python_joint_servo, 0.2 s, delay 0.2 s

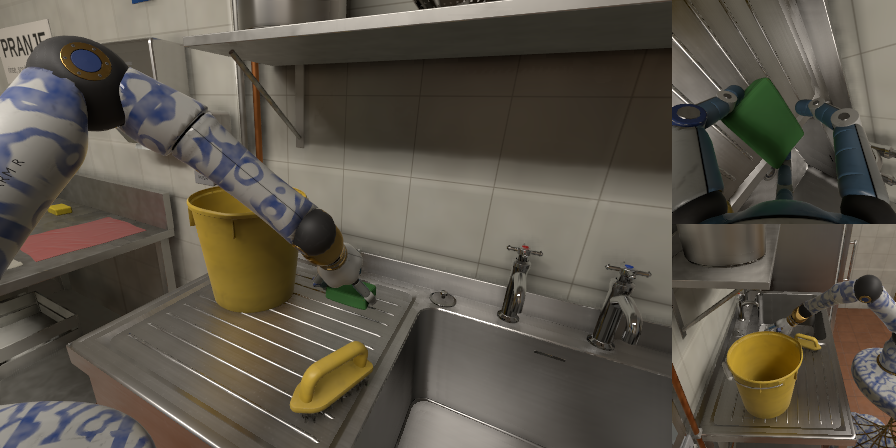R joints -64 41 -47 109 109 36 -45, 571 342 1003, 49 52 -70, 87 -34 36, 77, tips 0 -57 147, 20 12 147, -50 31 147. Torso joints 579. Camera 344 -239 1356, 28 90 -33, 96 -29 3
arm.servo_j([-1.122, 0.719, -0.814, 1.903, 1.908, 0.634, -0.784])
arm.gripper.move(0.077)
arm.move_thumb(0.000, -0.057, 0.147)
arm.move_index(0.020, 0.012, 0.147)
arm.move_middle(-0.050, 0.031, 0.147)
torso.move(0.579)

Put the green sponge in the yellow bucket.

arm.servo_j([-1.259, 0.539, -0.920, 1.838, 1.477, 0.611, -0.371])
arm.gripper.move(0.062)
arm.move_thumb(0.000, -0.054, 0.147)
arm.move_index(0.020, 0.012, 0.146)
arm.move_middle(-0.047, 0.027, 0.147)
